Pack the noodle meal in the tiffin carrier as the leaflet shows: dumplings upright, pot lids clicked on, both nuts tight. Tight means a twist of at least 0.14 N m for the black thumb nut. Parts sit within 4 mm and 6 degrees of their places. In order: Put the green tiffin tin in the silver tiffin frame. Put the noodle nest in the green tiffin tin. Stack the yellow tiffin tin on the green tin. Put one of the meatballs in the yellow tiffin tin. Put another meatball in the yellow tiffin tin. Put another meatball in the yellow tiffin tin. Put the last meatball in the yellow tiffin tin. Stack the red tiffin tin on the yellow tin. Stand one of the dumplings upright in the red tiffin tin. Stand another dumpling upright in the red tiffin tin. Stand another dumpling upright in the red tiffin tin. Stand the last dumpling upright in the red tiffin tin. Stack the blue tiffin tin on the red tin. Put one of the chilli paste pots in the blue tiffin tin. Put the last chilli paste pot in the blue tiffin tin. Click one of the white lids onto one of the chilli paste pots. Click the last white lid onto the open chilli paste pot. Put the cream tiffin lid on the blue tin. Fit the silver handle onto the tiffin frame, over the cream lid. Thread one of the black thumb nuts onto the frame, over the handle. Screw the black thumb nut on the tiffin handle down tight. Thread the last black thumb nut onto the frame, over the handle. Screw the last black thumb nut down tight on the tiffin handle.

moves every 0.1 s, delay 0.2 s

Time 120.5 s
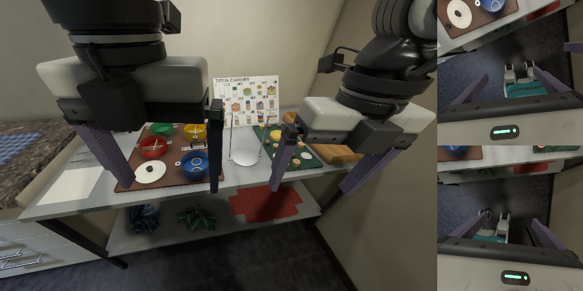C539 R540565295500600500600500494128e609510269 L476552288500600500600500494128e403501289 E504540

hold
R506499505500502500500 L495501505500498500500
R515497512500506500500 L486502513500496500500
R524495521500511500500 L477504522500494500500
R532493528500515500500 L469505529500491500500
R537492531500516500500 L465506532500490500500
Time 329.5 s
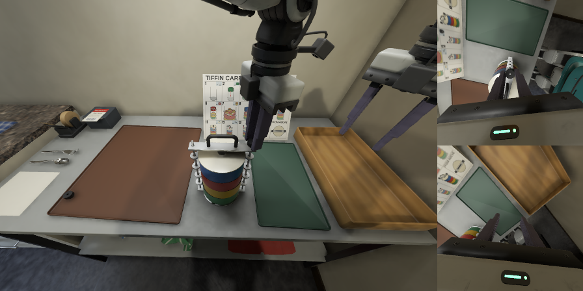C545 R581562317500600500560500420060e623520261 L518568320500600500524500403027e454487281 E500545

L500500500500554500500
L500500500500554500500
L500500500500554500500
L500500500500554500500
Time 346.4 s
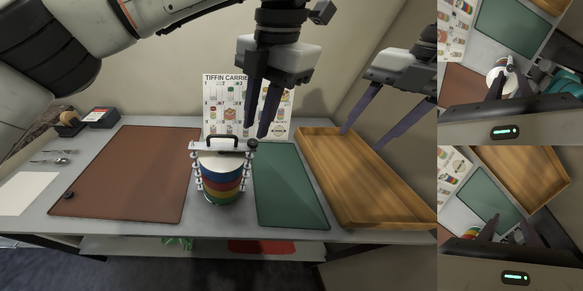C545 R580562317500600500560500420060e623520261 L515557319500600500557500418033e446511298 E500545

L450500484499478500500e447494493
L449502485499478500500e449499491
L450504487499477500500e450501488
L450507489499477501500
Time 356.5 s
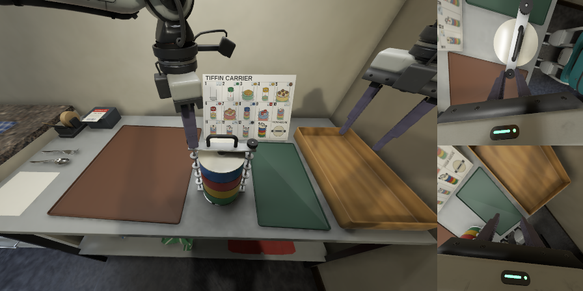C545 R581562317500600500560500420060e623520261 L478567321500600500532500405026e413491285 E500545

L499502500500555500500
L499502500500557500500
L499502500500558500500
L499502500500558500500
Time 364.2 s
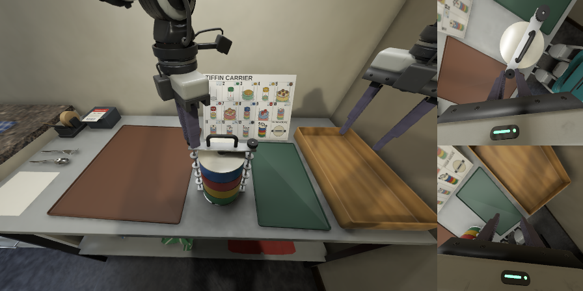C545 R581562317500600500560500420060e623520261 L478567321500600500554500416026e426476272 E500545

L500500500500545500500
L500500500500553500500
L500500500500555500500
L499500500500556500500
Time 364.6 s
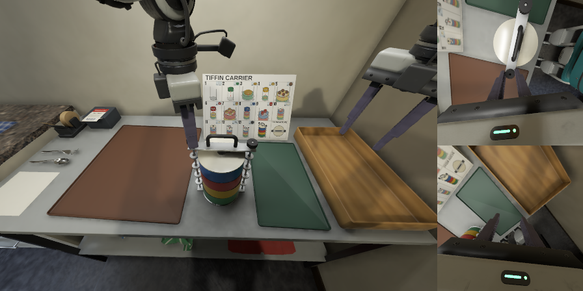C545 R581562317500600500560500420060e623520261 L478567321500600500521500402026e422479275 E500545

L499500500500556500500
L499500500500555500500
L499500500500555500500e492513509
L499500500500556500500
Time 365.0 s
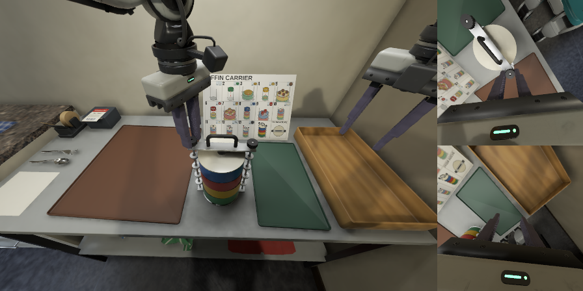C545 R581562317500600500560500420060e623520261 L478567321500600500439500421026e416486281 E500545

L499500500500556500500
L499500500500555500500
L499500500500555500500e496512508
L499500500500556501500
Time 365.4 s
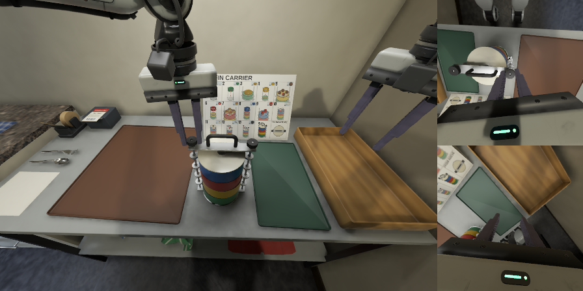C545 R581562317500600500560500420060e623520261 L478567321500600500400500494026e412493285 E500545

L499500500500556501500
L499500500500555500500
L499500500500555500500e497511505
L499500500500556500500
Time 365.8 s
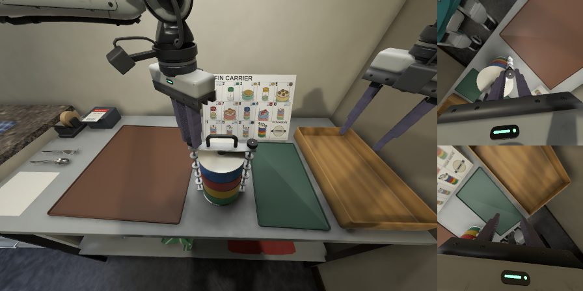C545 R580562317500600500560500420060e623520261 L478567321500600500431500572026e410499289 E500545

L499500500500556500500
L499500500500555500500
L499500500500555500500e499510505
L499501500500556501500
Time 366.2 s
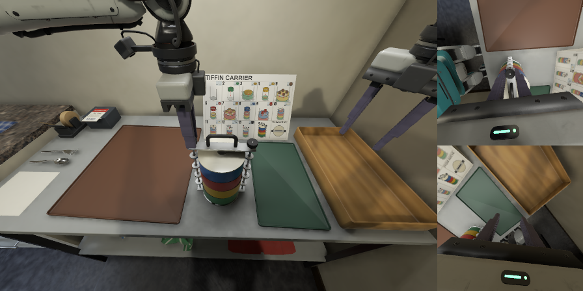C545 R581562317500600500560500420060e623520261 L478567321501600500509500600026e409504292 E500545

L499501500501556501500
L499501500500556500500e500507503
L499501500500556500500
L499501500500555500500
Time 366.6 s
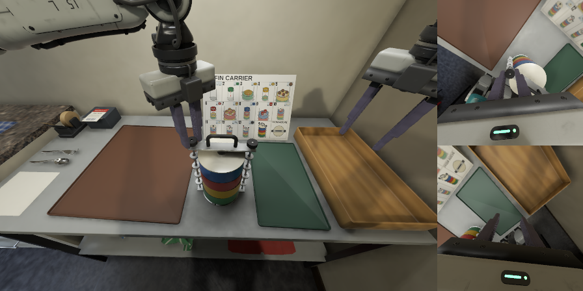C545 R580562317500600500560500420060e623520261 L478568321500600500582500558026e409510294 E500545

L499501500500555500500
L499501500500556500500
L500501500500556500500
L500501500500556500500e501505502
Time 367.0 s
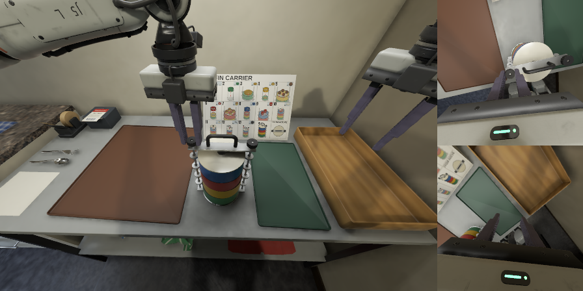C545 R581562317500600500560500420060e623520261 L478568321500600500597500476026e408514296 E500545

L500501500500552500500
L499501500500532500500e501508503
hold
hold
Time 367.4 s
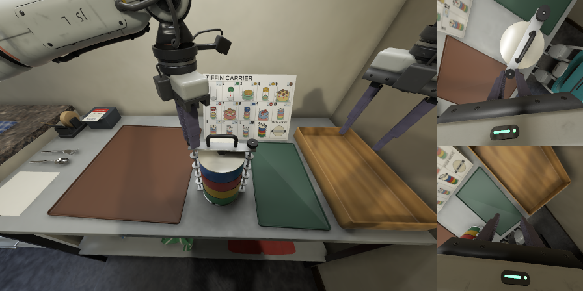C545 R581562317500600500560500420060e623520261 L478568321500600500547500412026e409517297 E500545

L500501500500500500500
L500501500500500500510
L500501500500500500507
hold
hold
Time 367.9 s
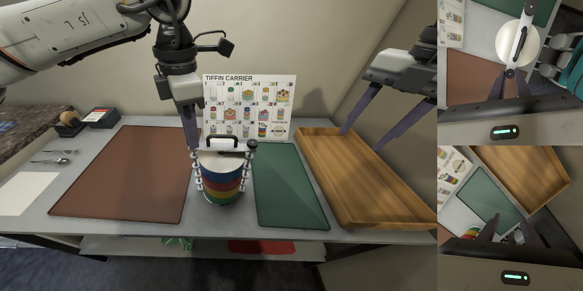C545 R581562317500600500560500420060e623520261 L478568321500600500538500408026e409519297 E500545

L500500500
hold
L500500500500496500500
L500500500500476500500
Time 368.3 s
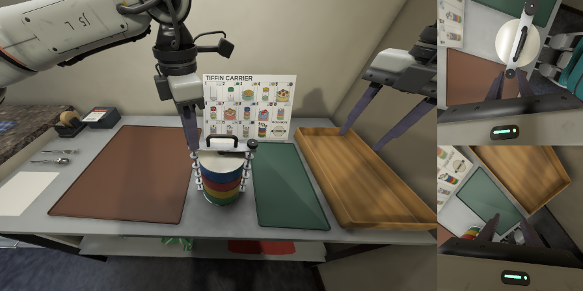C545 R581562317500600500560500420060e623520261 L478568321500600500538500408033e409519297 E500545

L500500500500455500500
L500499500500446500500
L500499500500444500500
L500500500500444500500e499489496
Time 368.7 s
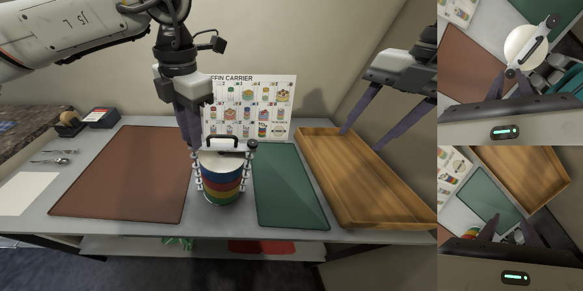C545 R581562317500600500560500420060e623520261 L478568321500600500576500435033e409518297 E500545

L500500500500445500500
L500500500500445500500
L500500500500444500500
L500500500500444499500e499489495
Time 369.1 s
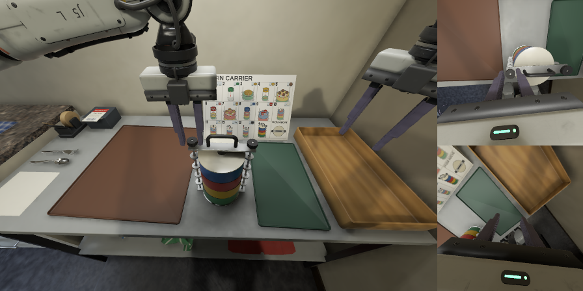C545 R581562317500600500560500420060e623520261 L478568321500600500599500515033e409514296 E500545

L500500500500445499500
L500500500500445500500
L500500500500444500500
L500500500500444500500e500488494
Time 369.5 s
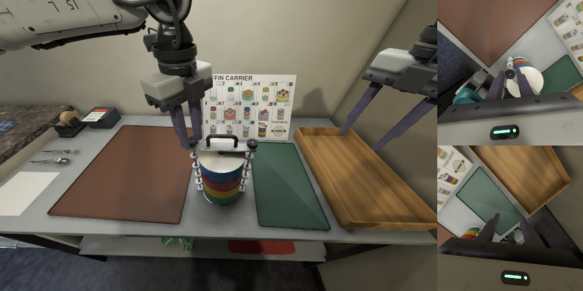C545 R581562317500600500560500420060e623520261 L478568321500600500553500585033e409509294 E500545

L500500499500445499500
L500499500500445499500
L500500500500444500500e503487494
L501500500500444500500
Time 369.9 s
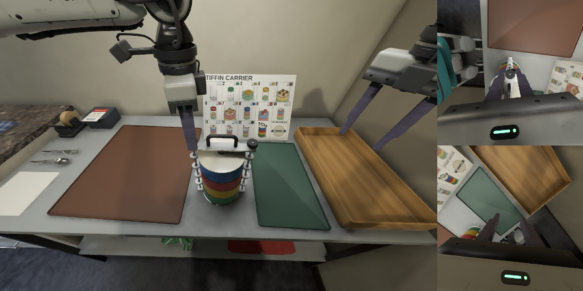C545 R581562317500600500560500420060e623520261 L478568321500600500470500595033e409504292 E500545

L500500500500445500500
L499500500500445500500e504486492
L500500500500444500500
L501499500500444500500
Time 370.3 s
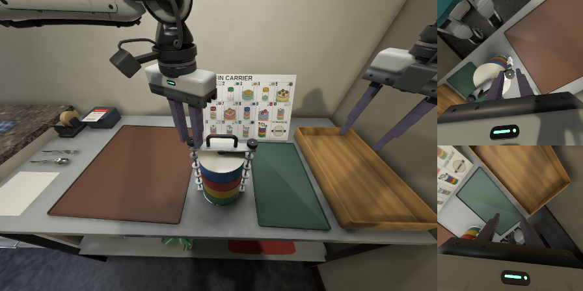C545 R581562317500600500560500420060e623520261 L478568321500600500408500539033e410499289 E500545

L500500500500445500500
L500500500500445500500e507484491
L500500500500444500500
L500500500500444500500
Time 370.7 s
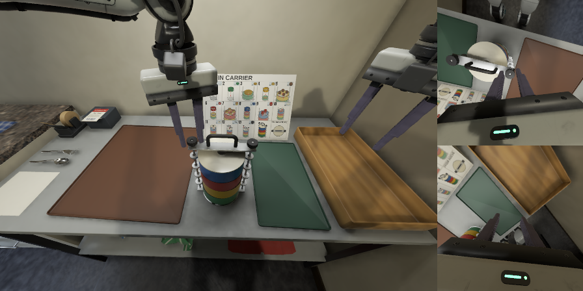C545 R581562317500600500560500420060e623520261 L478568321500600500410500456033e412493285 E500545

L500500500500445500500
L500500500500445500500
L500500500500446500500e513484487
L500500500500453500500
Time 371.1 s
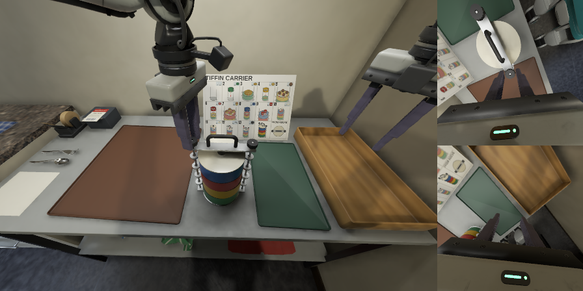C545 R581562317500600500560500420060e623520261 L478568321500600500475500403033e416486281 E500545

L500499500500460500500
L500500500499465500500e518485486
L500500500500479500500
hold
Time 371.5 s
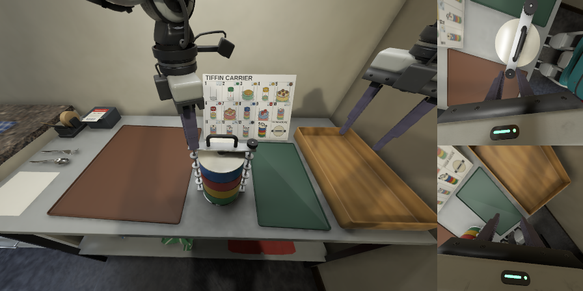C545 R581562317500600500560500420060e623520261 L478568321500600500543500410033e421480276 E500545

L500500500500499500500
hold
L500500500
L500500500500501500489
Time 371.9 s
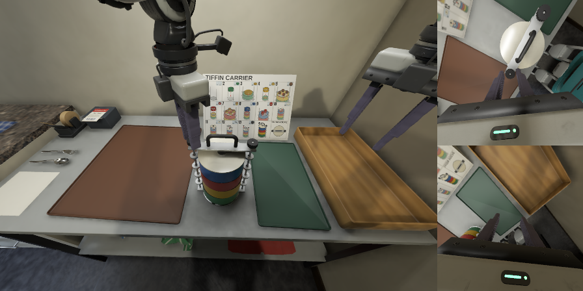C545 R581562317500600500560500420060e623520261 L478568321500600500555500416033e425477273 E500545

hold
hold
hold
L500500500500504500500
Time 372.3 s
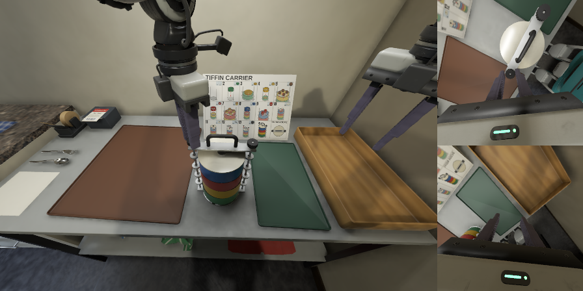C545 R581562317500600500560500420060e623520261 L478568321500600500554500416027e425477273 E500545

L500500500500524500500
L500500500500545500494e488509509
L500500500500554500500
L500500500500555500500
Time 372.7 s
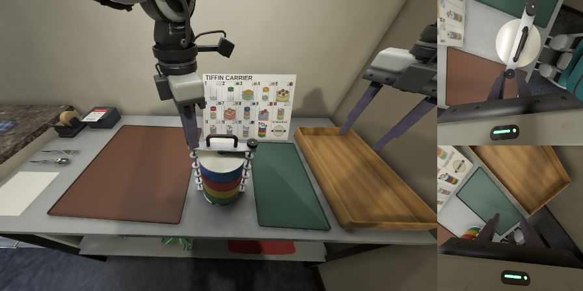C545 R581562317500600500560500420060e623520261 L478568321500600500531500405027e424478274 E500545

L500500500500556500500
L500500500500556500500
L500500500500555500500
L500500500500555500500
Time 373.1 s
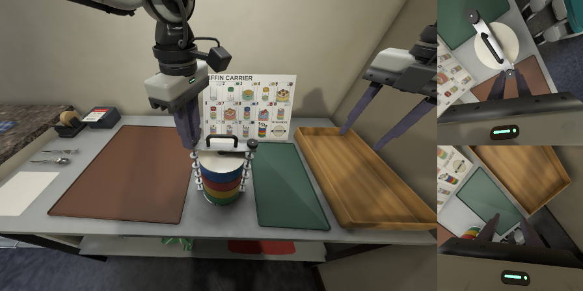C545 R581562317500600500560500420060e623520261 L478568321500600500448500415027e418484280 E500545

L500500500500556500500e493513508
L500500499500556500500
L500500499500556500500
L499500499500556500500
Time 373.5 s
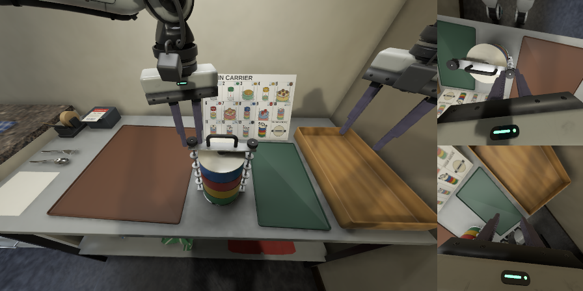C545 R581562317500600500560500420060e623520261 L478568321500600500401500484027e413491284 E500545

L499500500500555500500e496512507
L499500500500555501500
L499500500500556501500
L499500500500556500500
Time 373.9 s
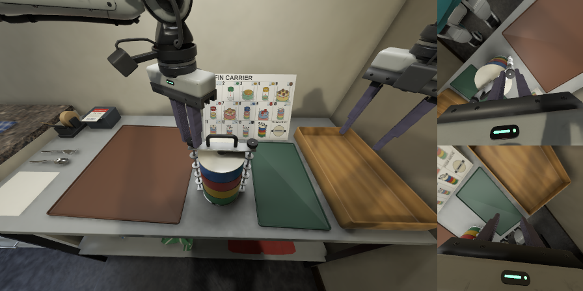C545 R581562317500600500560500420060e623520261 L478568321500600500424500565027e410497288 E500545

L499500500500556500500e498511506
L499500500500556501500
L499500500500556501500
L499500500500555500500
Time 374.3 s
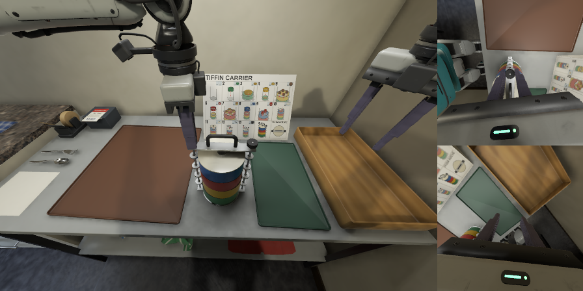C545 R580562317500600500560500420060e623520261 L478568321500600500500500600027e409503291 E500545

L499500500500555500500e499509504
L499500500500556500500
L499500500500556500500
L499500500500556500500e500508503
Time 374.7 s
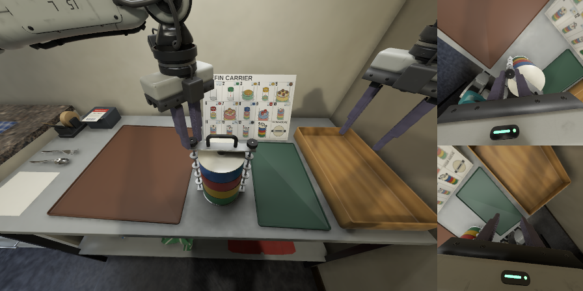C545 R581562317500600500560500420060e623520261 L478568321500600500576500565027e409509293 E500545

L499500500501556500500
L500500500501556500500
L500500500500556500500
L500500500500553500500
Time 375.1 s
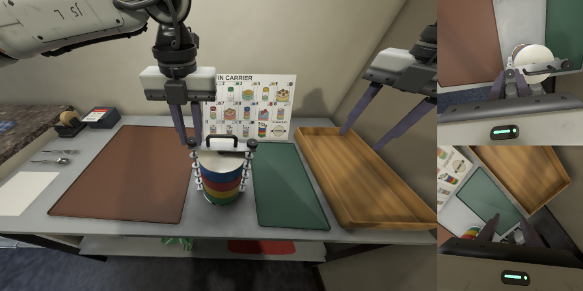C545 R581562317500600500560500420060e623520261 L478568321500600500599500484027e408513295 E500545

L500500500500541500500e501504502
L500500500500530500500
L500500500500525500500
L500500500500523500500
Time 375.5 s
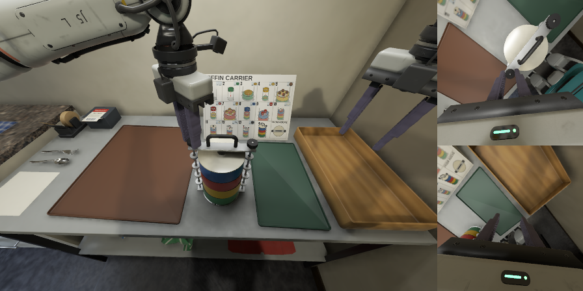C545 R580562317500600500560500420060e623520261 L478568321500600500565500424027e409517297 E500545

L500500500500520500500e505520507
L500500500500511500500
Le503509503
hold
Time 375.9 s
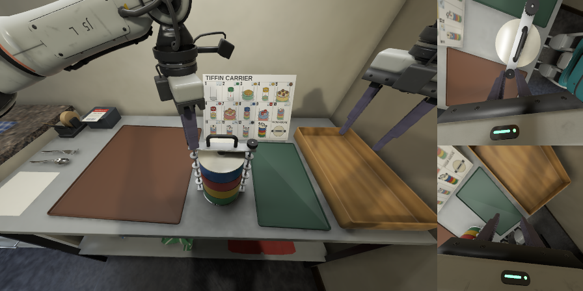C545 R581562317500600500560500420060e623520261 L478568321500600500537500407027e410521298 E500545

hold
L500500500500500500510
L500500500500500500507
hold
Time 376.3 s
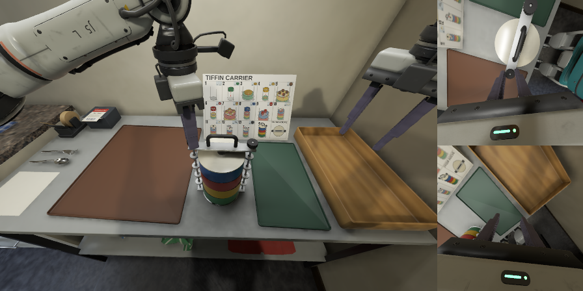C545 R581562317500600500560500420060e623520261 L478568321500600500537500407027e410524299 E500545

hold
L500500500500493500500e499493498
L500500500500471500500e496485495
L500500500500452500500
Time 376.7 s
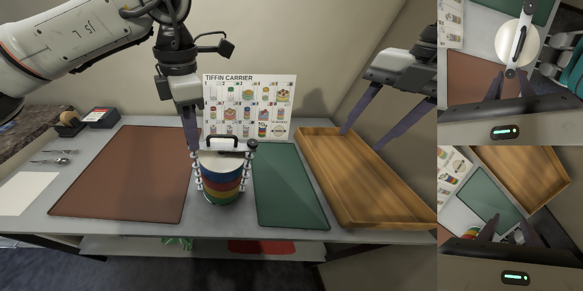C545 R581562317500600500560500420060e623520261 L478568321500600500538500407034e410524299 E500545

L500500500500446500500
L500500500500445500500e499491497
L500500500500444500500
L500499500500444500500
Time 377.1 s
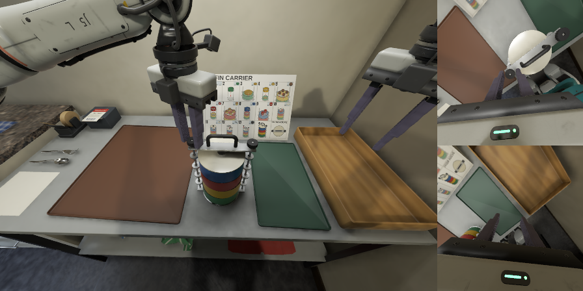C545 R581562317500600500560500420060e623520261 L478568321500600500589500455034e409519297 E500545

L500500500500444499500
L500500500500444499500e497489495
L500500500500445500500
L500500500500445500500
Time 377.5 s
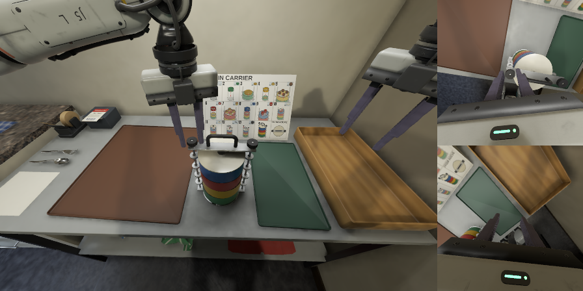C545 R581562317500600500560500420060e623520261 L478568321500600500592500539034e409515296 E500545

L500500500500444500500
L499500500500444500500
L500500500500445499500e499488494
L500500500500445499500
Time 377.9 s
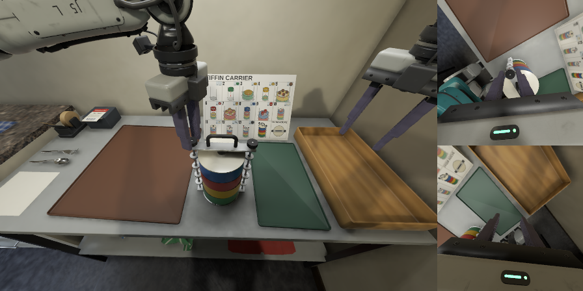C545 R581562317500600500560500420060e623520261 L478568321499600500531500595034e409510294 E500545

L500499500500444500500
L500500500500444500500
L501500500500445500500
L500500500500445500500
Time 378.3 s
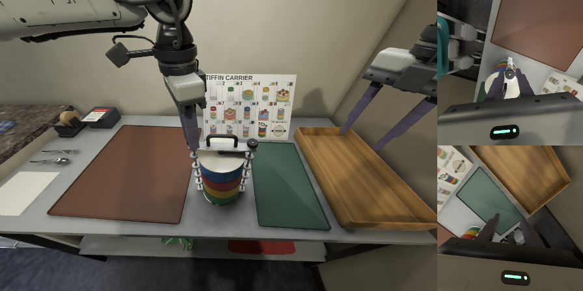C545 R581562317500600500560500420060e623520261 L478568321500600500448500585034e409505292 E500545

L500500500500444500500
L500500499500444500500
L500500500500445500500
L500499500500445500500
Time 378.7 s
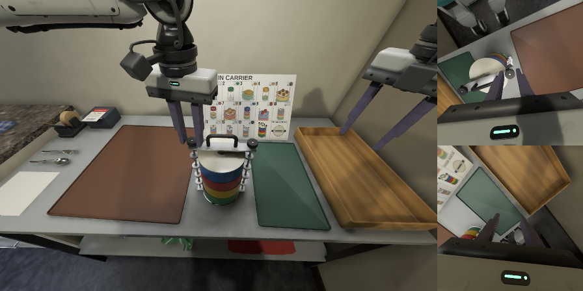C545 R581562317500600500560500420060e623520261 L478568321500600500401500516034e410501290 E500545

L500499500500444500500
L500500500500444500500
L500500500500445500500e507484491
L500500500500445500500
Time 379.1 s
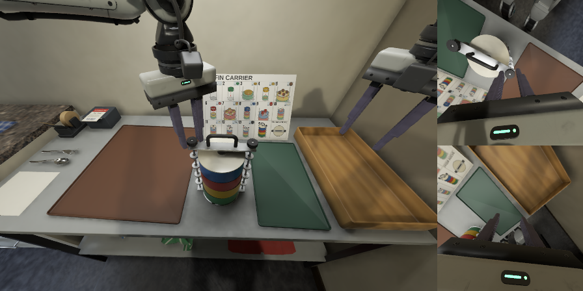C545 R581562317500600500560500420060e623520261 L478568321500600500424500435034e411496287 E500545

L500500500500444500500e511480487
L500500500500447500500
L500499500500457500500
L500500500500466500500
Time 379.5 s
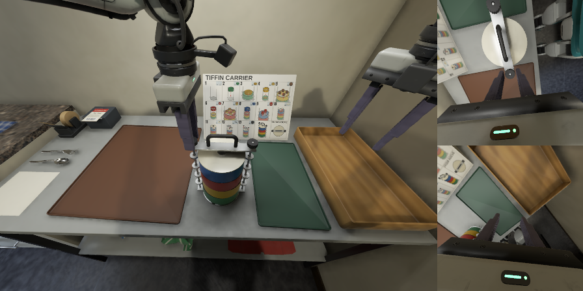C545 R581562317500600500560500420060e623520261 L478568321500600500499500400034e415488283 E500545

L500501499500469500500e524475480
L500500499500478500500e529472476
L501498501
L500500501500499500500
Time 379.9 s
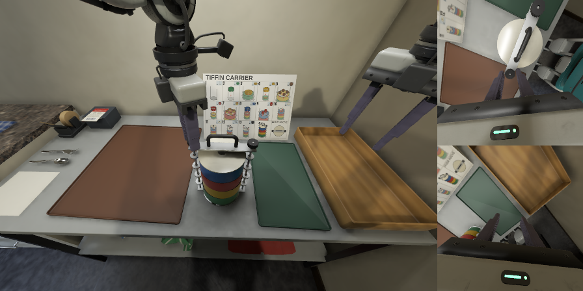C545 R581562317500600500560500420060e623520261 L478568321500600500550500413034e421481276 E500545

hold
L500500500500500500489
hold
hold
